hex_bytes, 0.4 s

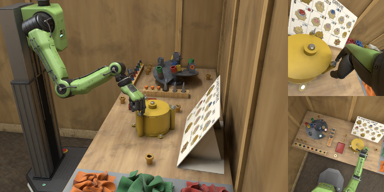R -47 644 1164, 0 100 0, 75 0 -66, 24, tips 15 21 124, 15 76 126, 7 43 74, -10 40 66. Base. Camera 782, -1 44 90, 100 2 0

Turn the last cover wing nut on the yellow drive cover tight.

7AD7AC8027F880584EC118008008007F77ED804800800800800800800800800800
